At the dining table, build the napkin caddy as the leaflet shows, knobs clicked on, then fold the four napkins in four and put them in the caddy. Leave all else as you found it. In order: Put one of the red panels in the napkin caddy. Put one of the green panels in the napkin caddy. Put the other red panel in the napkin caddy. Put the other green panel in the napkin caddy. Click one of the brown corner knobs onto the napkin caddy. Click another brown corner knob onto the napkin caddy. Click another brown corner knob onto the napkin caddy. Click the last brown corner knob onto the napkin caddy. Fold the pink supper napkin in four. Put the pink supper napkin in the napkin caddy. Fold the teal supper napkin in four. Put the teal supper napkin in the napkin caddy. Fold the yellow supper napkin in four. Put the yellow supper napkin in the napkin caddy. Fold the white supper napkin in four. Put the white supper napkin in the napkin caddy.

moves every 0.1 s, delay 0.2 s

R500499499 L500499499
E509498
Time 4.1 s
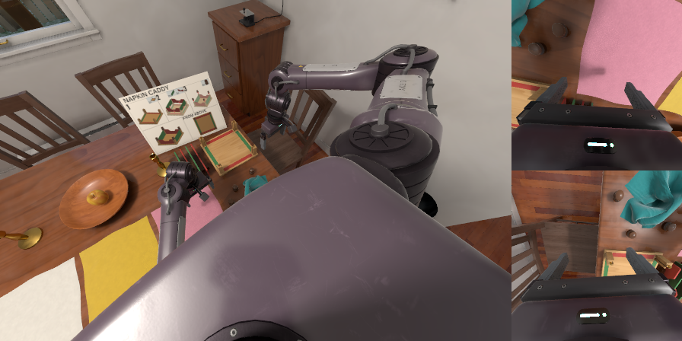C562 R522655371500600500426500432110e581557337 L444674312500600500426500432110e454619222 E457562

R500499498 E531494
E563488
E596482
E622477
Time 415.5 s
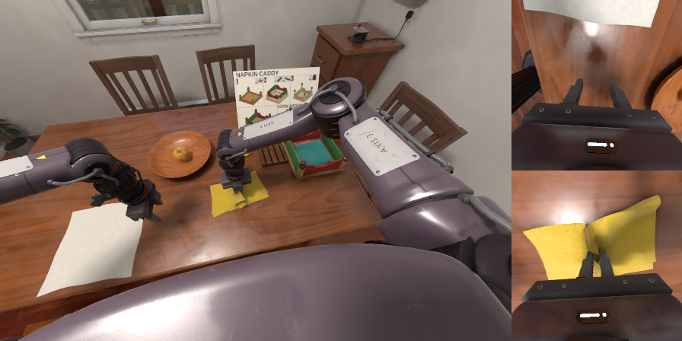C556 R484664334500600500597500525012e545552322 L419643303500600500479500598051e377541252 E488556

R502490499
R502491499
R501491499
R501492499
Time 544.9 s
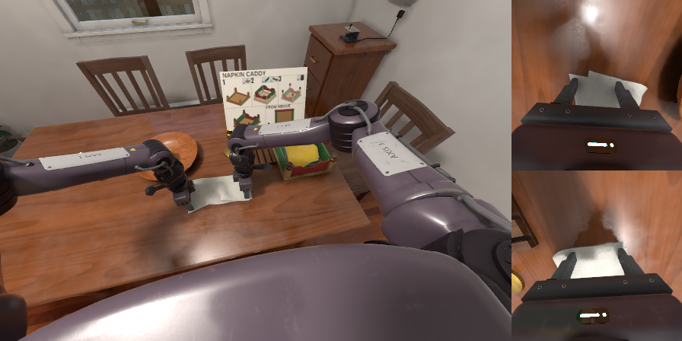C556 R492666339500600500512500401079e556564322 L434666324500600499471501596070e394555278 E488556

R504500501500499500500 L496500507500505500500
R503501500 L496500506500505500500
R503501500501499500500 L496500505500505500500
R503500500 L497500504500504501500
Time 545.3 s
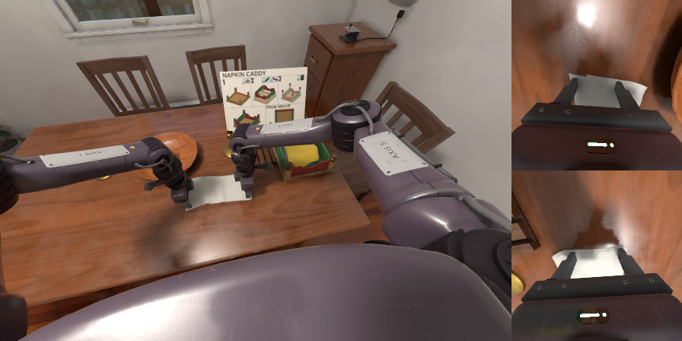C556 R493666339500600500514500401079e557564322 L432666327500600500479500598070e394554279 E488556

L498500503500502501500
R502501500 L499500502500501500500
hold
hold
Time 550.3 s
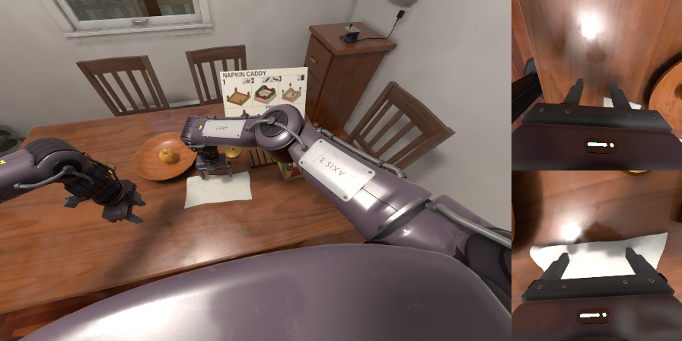C556 R460662350500600500600500510108e516561310 L406640301499600500480499598049e374544241 E488556

R501505498
R502504499
R502503499
R502501498
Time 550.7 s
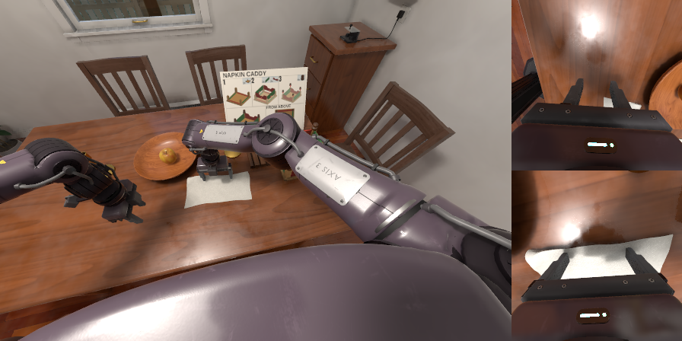C556 R460665351500600500600500510108e515563309 L406640301499600500480499598049e374544241 E488556

hold
hold
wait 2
R503499498
R504499498
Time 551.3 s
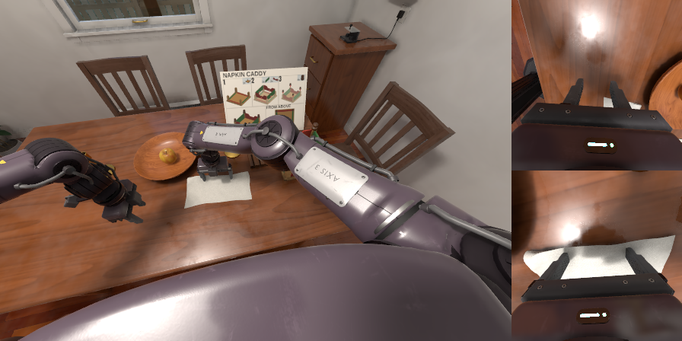C556 R460665351500600500600500510108e515564308 L406640301499600500480499598049e374544241 E488556

R504498498
hold
R503499498
hold
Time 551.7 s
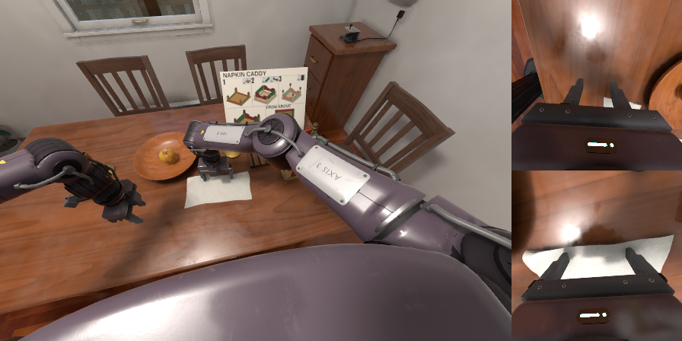C556 R461665350500600500600500510108e516563309 L406640301499600500480499598049e374544241 E488556

hold
hold
R502501498
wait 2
R502500499
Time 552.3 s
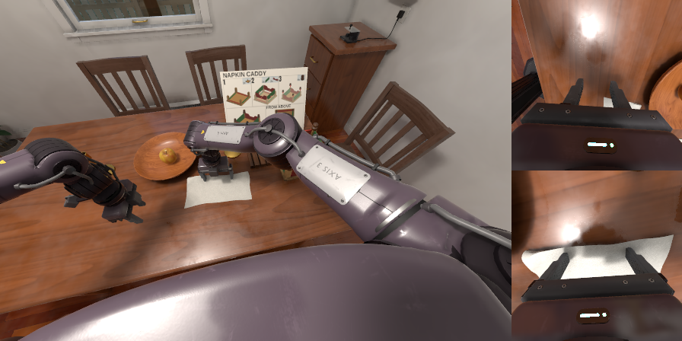C556 R461666350500600500600500510108e516564309 L406640301499600500480499598049e374544241 E488556

hold
R502500498
R502501498
hold
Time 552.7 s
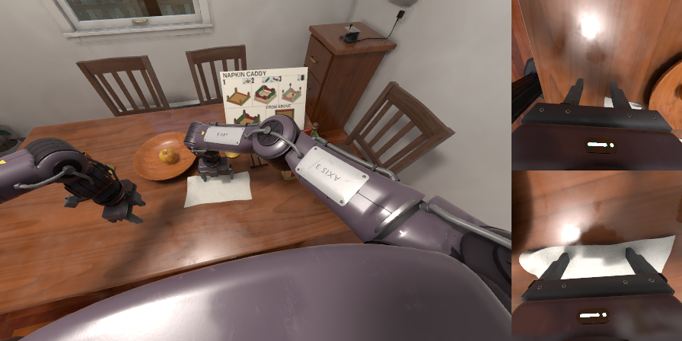C556 R461666350500600500600500510108e516564309 L406640301499600500480499598049e374544241 E488556

R502501498500500500496
hold
hold
hold
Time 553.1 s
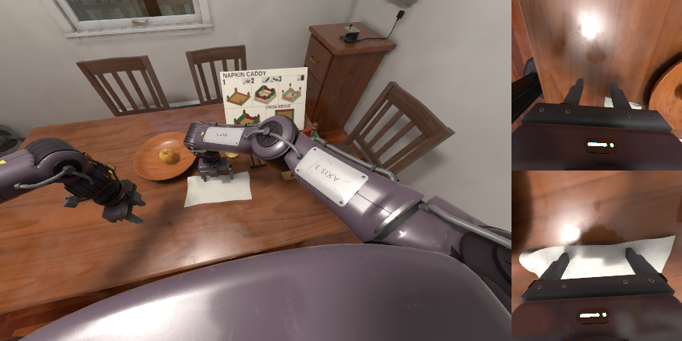C556 R461666351500600500600500510108e515564309 L406640301499600500480499598049e374544241 E488556

hold
hold
R502501498500500500495
hold
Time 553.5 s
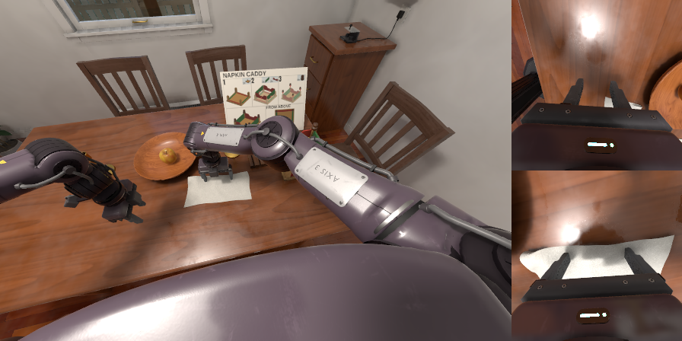C556 R461666351500600500600500510104e515564309 L406640301499600500480499598049e374544241 E488556

R503501498500500500494
hold
R502502498500500500495
R502501498
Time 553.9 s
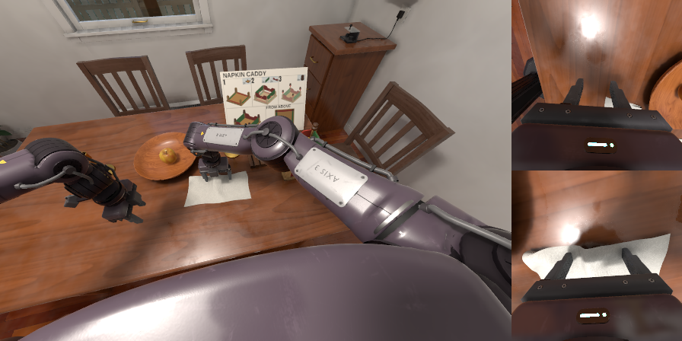C556 R461666351500600500600500510094e515564309 L406640301499600500480499598049e374544241 E488556

R503501498500500500495
hold
hold
hold
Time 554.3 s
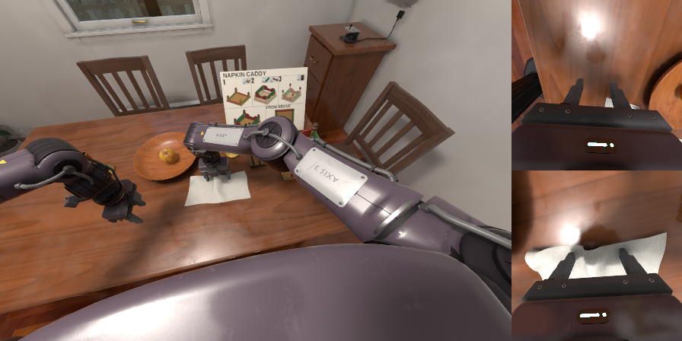C556 R461666351500600500600500510084e515564309 L406640301499600500480499598049e374544241 E488556

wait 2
R502498498
R502497498
R503495498
R503492497
R503492493
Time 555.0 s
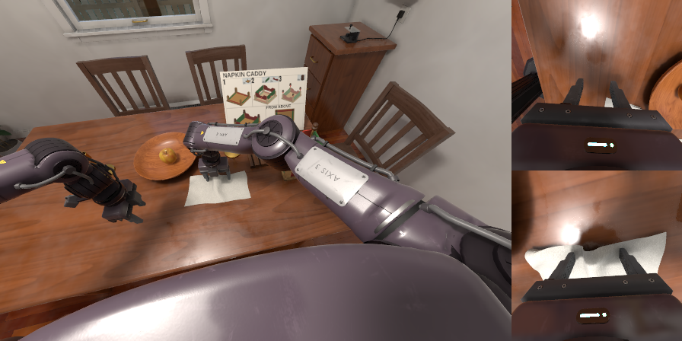C556 R461665350500600500600500510084e516563309 L406640301499600500480499598049e374544241 E488556

R502494488
R502496486500499500500
R502498485
R503500485
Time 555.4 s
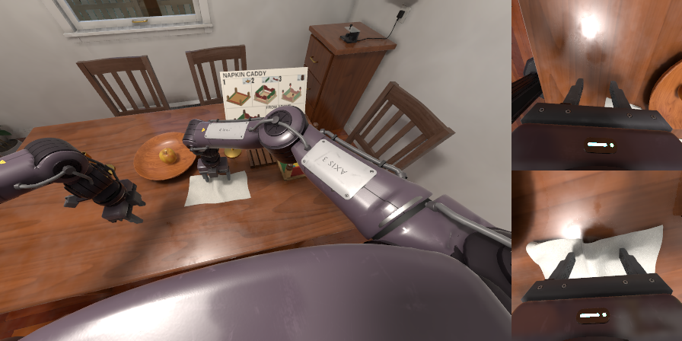C556 R461663346500600500599500510084e519560312 L406640301499600500480499598049e374544241 E488556

R503502487500499501500
R502504492
R501505496
R501504498
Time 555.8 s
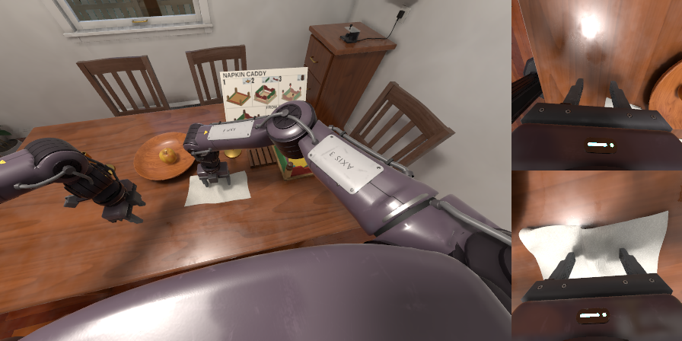C556 R462664342499600500599501511084e523560314 L406640301499600500480499598049e374544241 E488556

R501502498
hold
R502500499
hold
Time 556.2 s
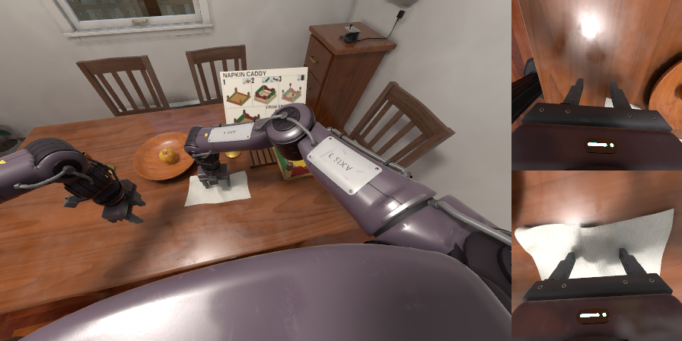C556 R462666341499600500599501511084e522561314 L406640301499600500480499598049e374544241 E488556

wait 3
R501499499
hold
R501499499
hold
hold
R501500499
hold
R501501499
hold
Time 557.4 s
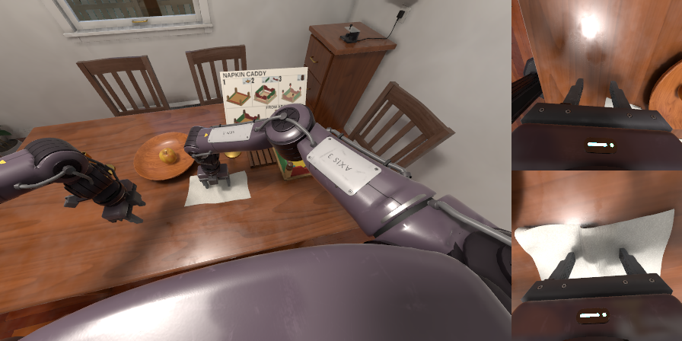C556 R461666341499600500599501511084e522561313 L406640301499600500480499598049e374544241 E488556

R502500499
R502501499500500500500
hold
R502501499
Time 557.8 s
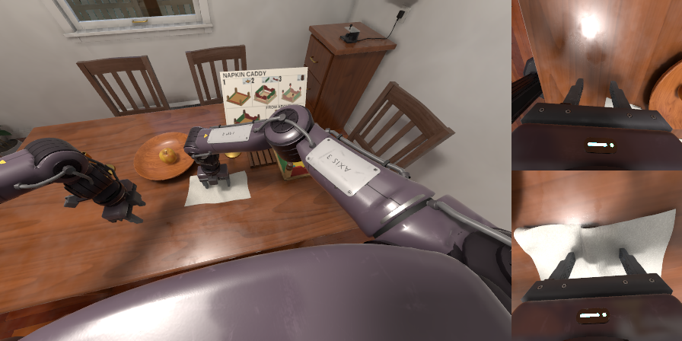C556 R461666342500600500599500511084e521562313 L406640301499600500480499598049e374544241 E488556

hold
hold
R502501499500500500495
hold
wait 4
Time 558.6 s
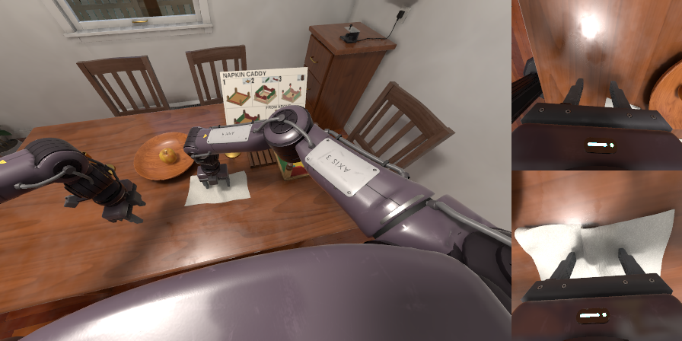C556 R461666342500600500599500511079e521562313 L406640301499600500480499598049e374544241 E488556

R502501499500500500495
hold
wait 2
R502501499500500500494
hold
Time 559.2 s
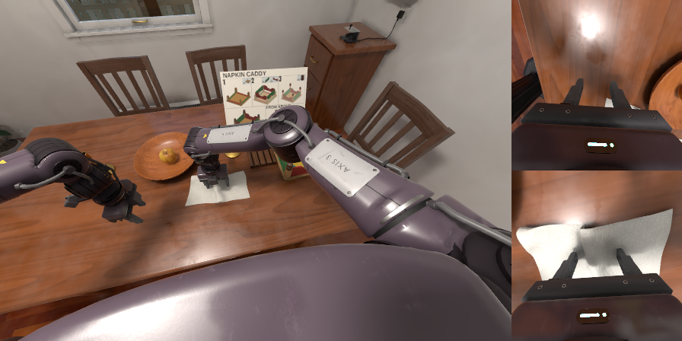C556 R461666342500600500599500511074e521562313 L406640301499600500480499598049e374544241 E488556

hold
hold
R502501499500500500495
hold
hold
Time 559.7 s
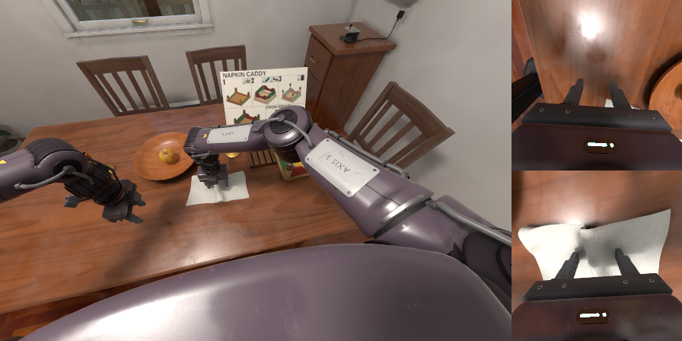C556 R461666342500600500599500511064e521562313 L406640301499600500480499598049e374544241 E488556

hold
R502501499500500500495
hold
hold
hold
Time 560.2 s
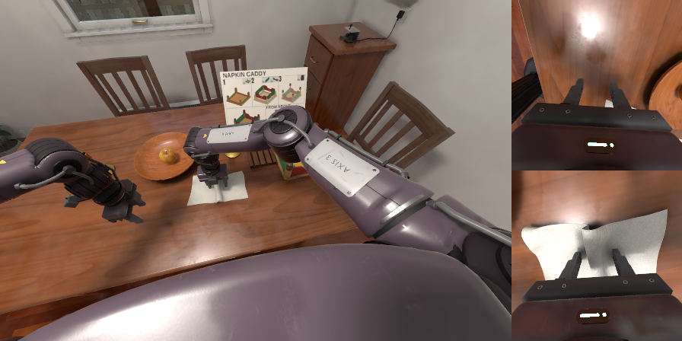C556 R461666342500600500599500511059e521562313 L406640301499600500480499598049e374544241 E488556

R502502499500500500495
R502501499
hold
hold
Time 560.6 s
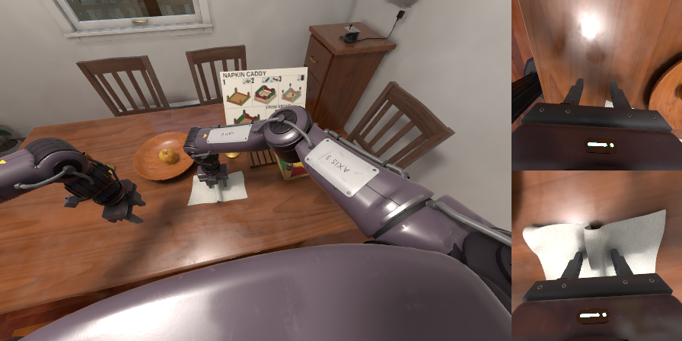C556 R461666342500600500599500511054e521562313 L406640301499600500480499598049e374544241 E488556

hold
hold
hold
hold
R502501499500500500494
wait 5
R502501499500500500495
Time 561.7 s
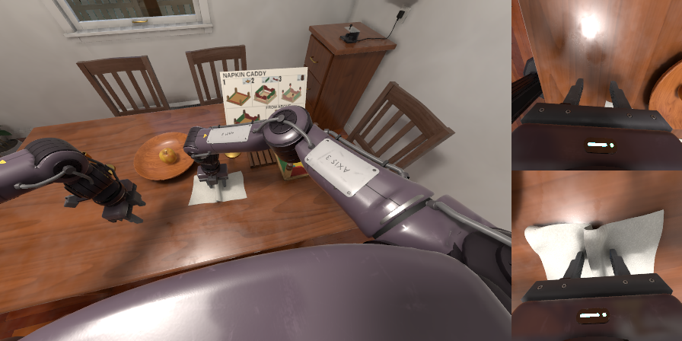C556 R461666342500600500599500511049e521562313 L406640301499600500480499598049e374544241 E488556

hold
hold
hold
R502501499500500500495
hold
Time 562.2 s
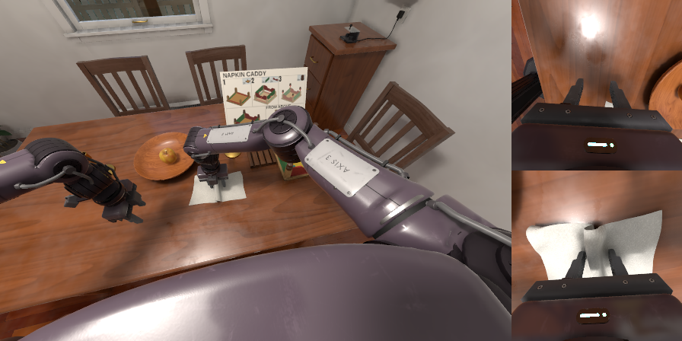C556 R461666342500600500599500511044e521562313 L406640301499600500480499598049e374544241 E488556

hold
hold
R502502499500500500495
R502501499
hold
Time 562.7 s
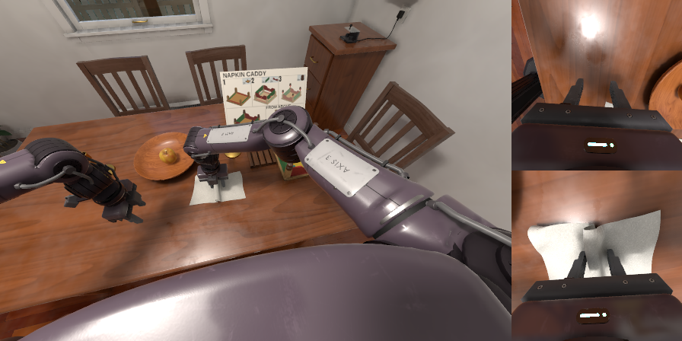C556 R461666342500600500599500511034e521562313 L406640301499600500480499598049e374544241 E488556

hold
R502501499500500500495
hold
hold
hold
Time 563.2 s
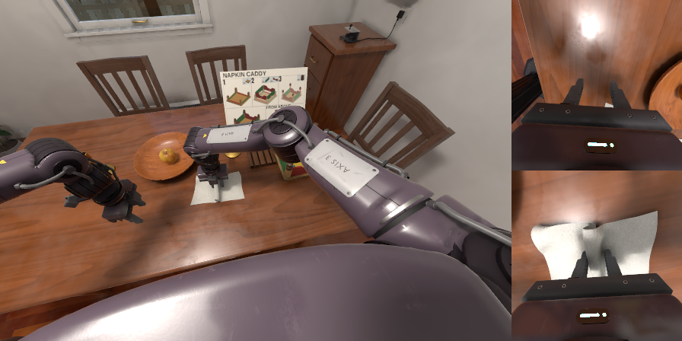C556 R461666342500600500599500511030e521562313 L406640301499600500480499598049e374544241 E488556

R502501499500500500494
hold
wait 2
R502501499500500500495
hold
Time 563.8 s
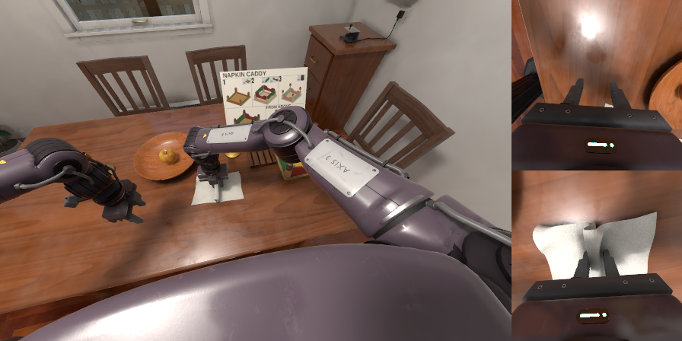C556 R461666342500600500599500511024e521562313 L406640301499600500480499598049e374544241 E488556

hold
hold
R502501499500500500494
hold
hold
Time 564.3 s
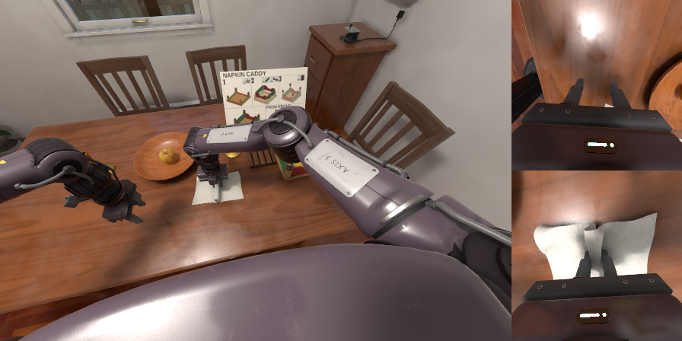C556 R461666342500600500599500511014e521562313 L406640301499600500480499598049e374544241 E488556

hold
R502501499501500500495
hold
hold
hold
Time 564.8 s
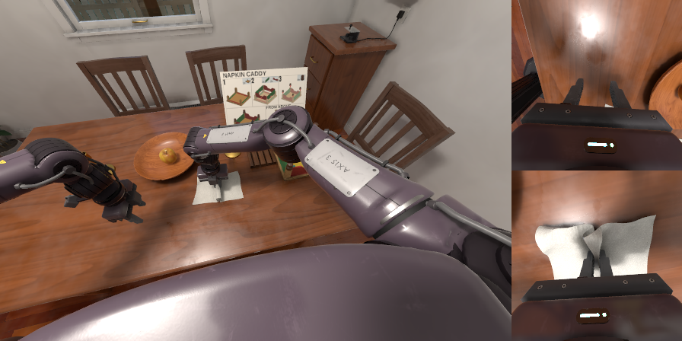C556 R461666342500600500599500511010e521562313 L406640301499600500480499598049e374544241 E488556

R502501499500500500495
R502501499500500500495
hold
hold
hold
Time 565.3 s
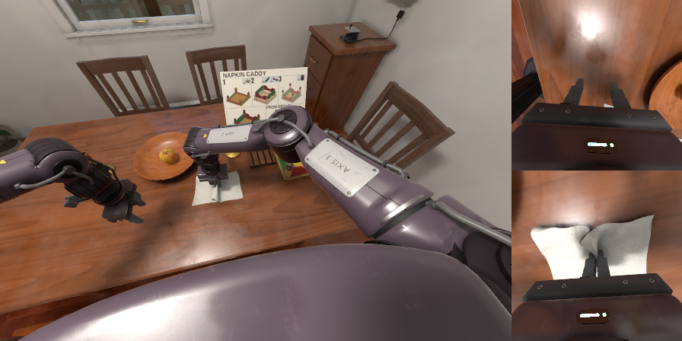C556 R461666342500600500599500511003e521562313 L405640301499600500480499598049e374544241 E488556

hold
hold
R502502499
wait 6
R501501499
hold
hold
R502502499
hold
hold
R502501499
hold
R501502499
hold
hold
hold
hold
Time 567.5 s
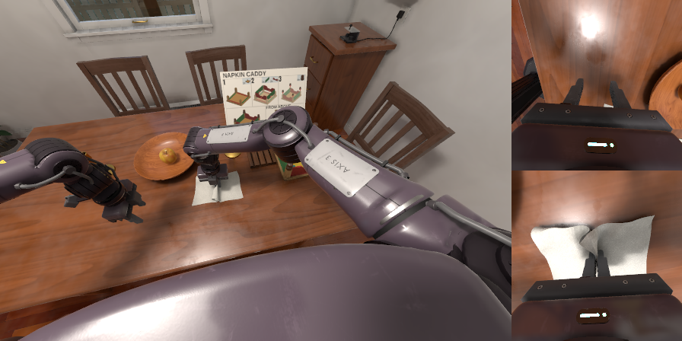C556 R461666342500600500599500511003e521562313 L405640302499600500480499598049e374544241 E488556

hold
hold
R502501499
hold
R501502499
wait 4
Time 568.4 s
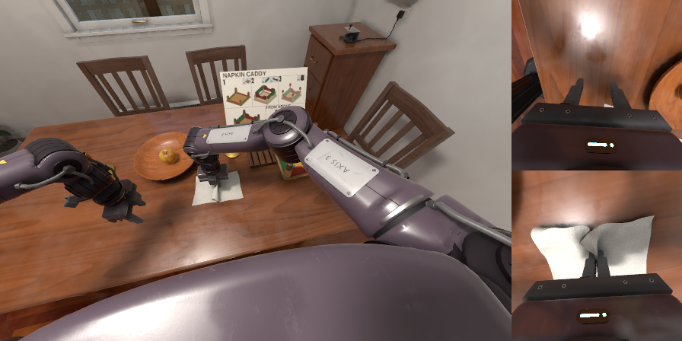C556 R461666342500600500599500511003e521562313 L405640302499600500480499598049e374544241 E488556

hold
R502501499
hold
hold
R502502499
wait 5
R501501499
hold
hold
R502502499
hold
R502501499
hold
hold
hold
hold
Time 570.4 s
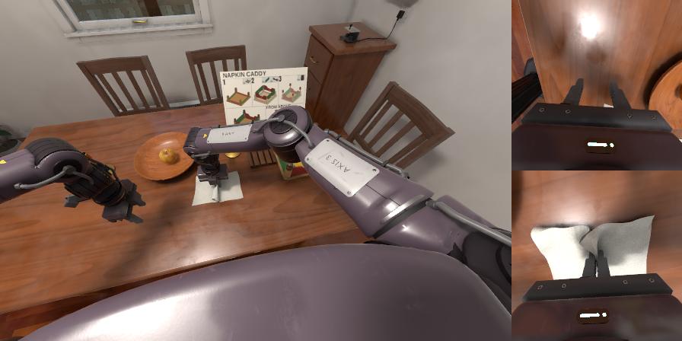C556 R461666342500600500599500511003e521562313 L406640301499600500480499598049e374544241 E488556

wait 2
R502500499
R502497499
R501492499500499500500
R501486499 L501499499
R501484498
R502484498500499501500
R502484499
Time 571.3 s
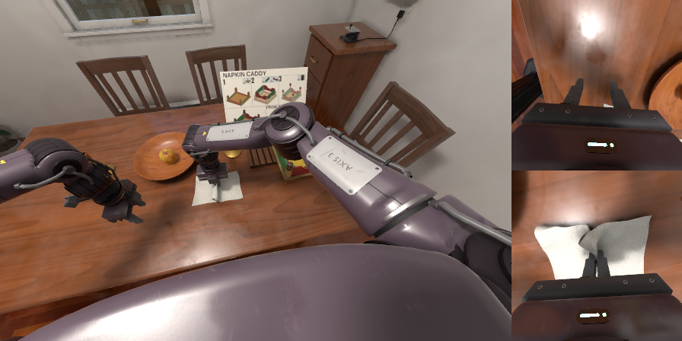C556 R461662342500600500599500512003e523558314 L406640301499600500480499598049e374544241 E488556

R502484500
R501484499499499500500
R501484499
R502483499500499500500
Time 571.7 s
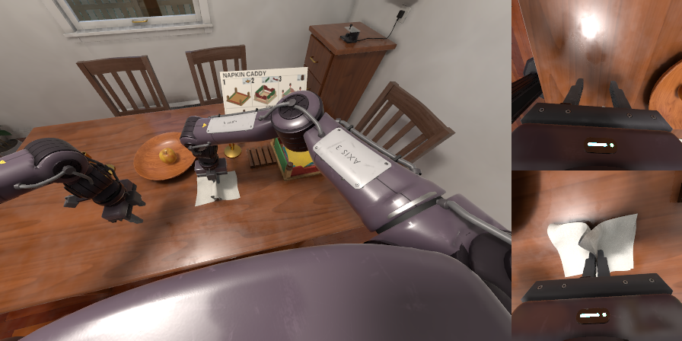C556 R461656342499600500599501513003e525554316 L405640301499600500480499598049e374544241 E488556

R502482499500499500500
R503482500500498500500
R503482499500498500500
R502481500500498500500
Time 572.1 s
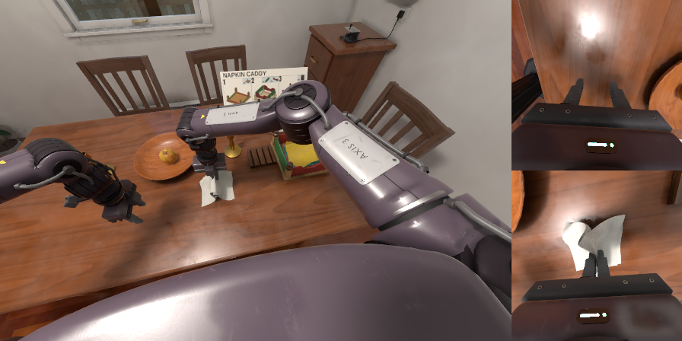C556 R462648342500600500599500515003e527550317 L406640301499600500480499598049e374544241 E488556

R502482500
R502482500500498500500
R502482499
R503483499500498500500
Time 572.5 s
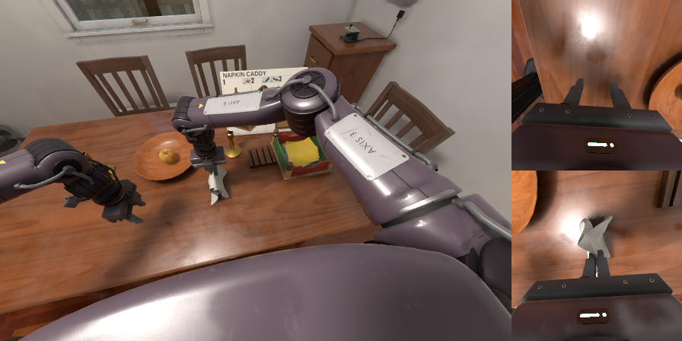C556 R462640342500600500598500517003e528545317 L406640301499600500480499598049e374544241 E488556

R503485499
R502488499500499500500
R502492499
hold
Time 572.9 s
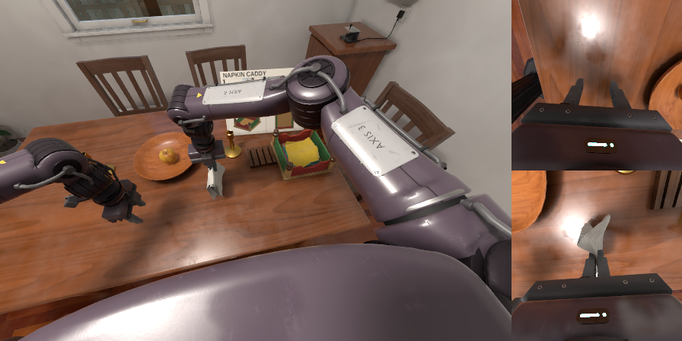C556 R462633342500600500598500520003e529541317 L405640301499600500480499598049e374544241 E488556

R501498500
hold
hold
hold
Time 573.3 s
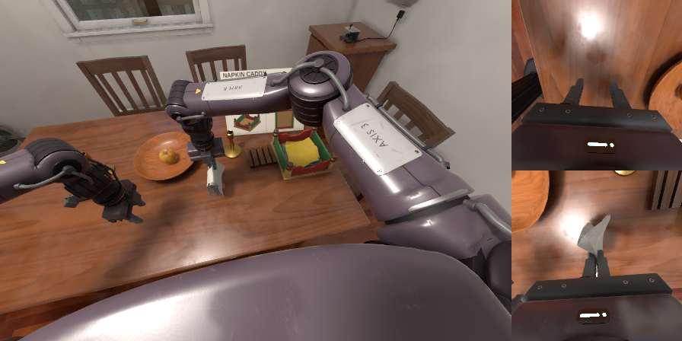C556 R462632342500600500598500520003e529541317 L405640301499600500480499598049e374544241 E488556

hold
hold
hold
hold
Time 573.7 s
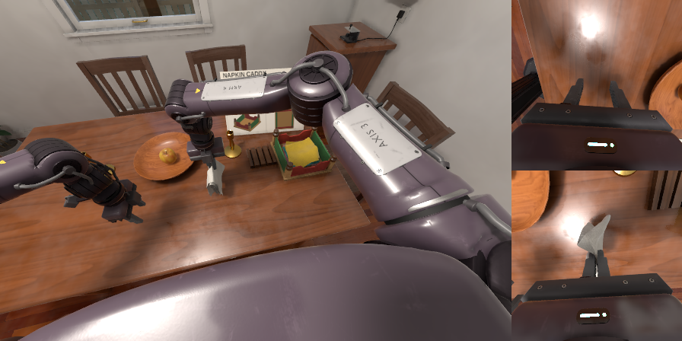C556 R462632342500600500598500520003e529541317 L406640301499600500480499598049e374544241 E488556

hold
hold
hold
hold
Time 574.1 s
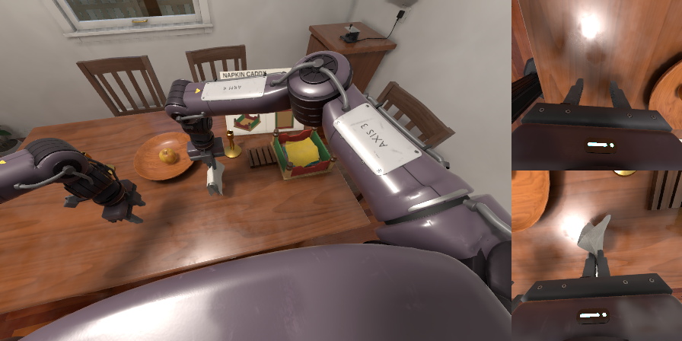C556 R462632342500600500598500520003e529541317 L406640301499600500480499598049e374544241 E488556

hold
R506498502
R511495505
R518492511e509486501
R525489516e513484502
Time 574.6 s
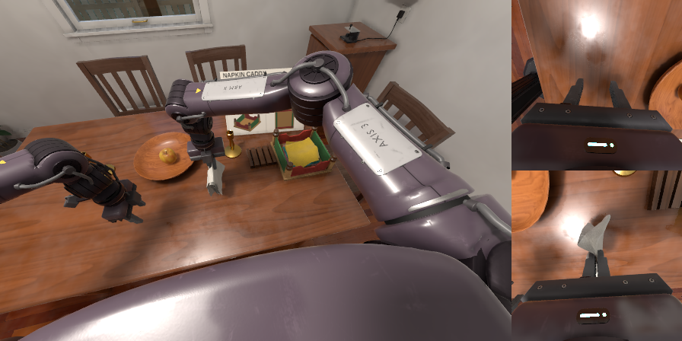C556 R464632343500600500598500520003e531540318 L406640301499600500480499598049e374544241 E488556

R530487519e519489504
R531487519e520492504
R531487520e518493503
R531487520e516493502
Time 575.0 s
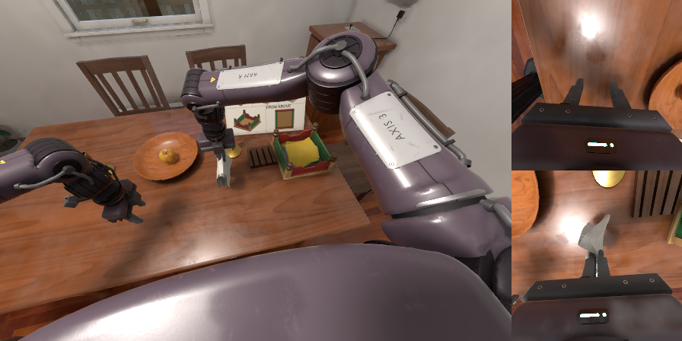C556 R474627351500600500598500520003e540534319 L406640301499600500480499598049e374544241 E488556

R532488520e516492501
R533489519501500500500
R536490520
R540491521
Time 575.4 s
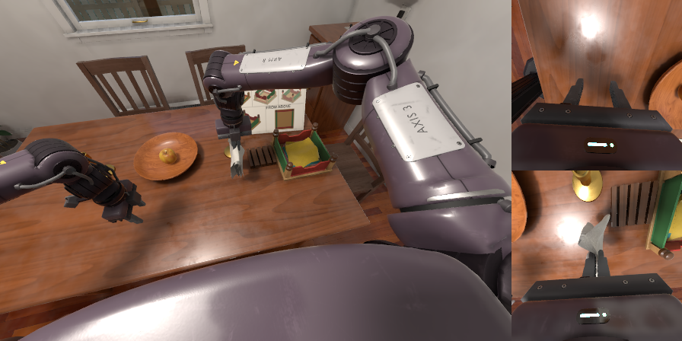C556 R488622360500600500598500520003e549530320 L405641301499600500480499598049e373544241 E488556

R541492521
R542494520
R542495519
R543495518500500499500
